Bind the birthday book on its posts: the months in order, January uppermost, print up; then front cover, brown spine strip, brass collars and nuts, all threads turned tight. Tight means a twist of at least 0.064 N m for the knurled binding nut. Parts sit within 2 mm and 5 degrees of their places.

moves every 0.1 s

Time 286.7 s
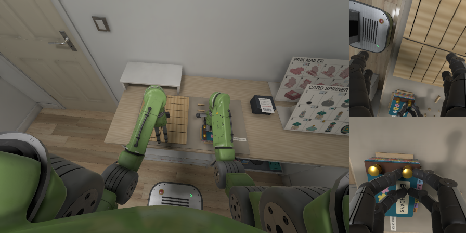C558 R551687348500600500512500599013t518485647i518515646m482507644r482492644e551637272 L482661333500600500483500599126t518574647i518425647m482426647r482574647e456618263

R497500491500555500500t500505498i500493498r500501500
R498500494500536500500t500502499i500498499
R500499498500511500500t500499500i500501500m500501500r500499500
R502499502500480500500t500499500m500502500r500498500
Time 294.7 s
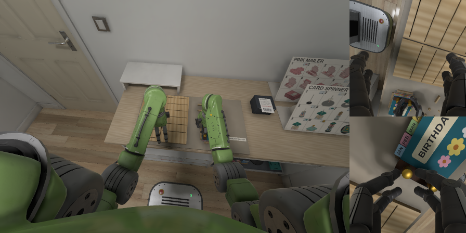C558 R542687346500600500552500415023t518481647i518520647m482519647r482481646e548632270 L482661333500600500483500599126t518574647i518425647m482426647r482574647e456618263

R503499495500465500500
R502500497500486500500
R501500498m500504501
hold
R501500499500500500500t500504499i500497500m500500501r500502500
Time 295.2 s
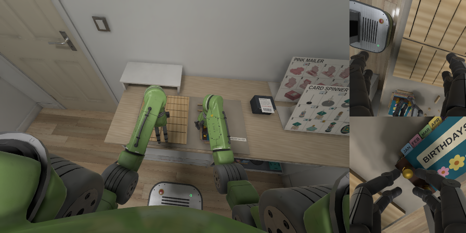C558 R543687345500600500569500428023t518481647i518520647m482516646r482481646e549631268 L482661333500600500483500599126t518574647i518425647m482426647r482574647e456618263

Rt500506500i500495500m500497501r500504501
R501500498t500505500i500495500r500504500
R501500498500501501500t500501500i500499500m500499500r500501500
R500499499500505501500t500505497i500494497m500495497r500506497
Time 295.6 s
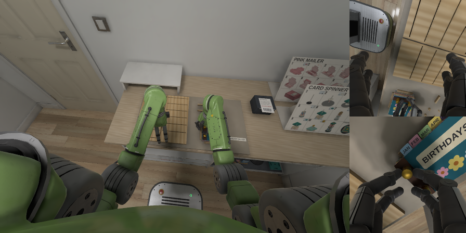C558 R543687345500600500569500428016t518484647i518516647m482513647r482484647e549631268 L482661333500600500483500599126t518574647i518425647m482426647r482574647e456618263

R498499502500524500500t500509496i500489495m500489495r500511495
R497499505500544500500t500512495i500485494m500486494r500514494
R497499508500556500500t500516493i500480491m500484492r500516493
R499499508500558500500t500516493r500513494
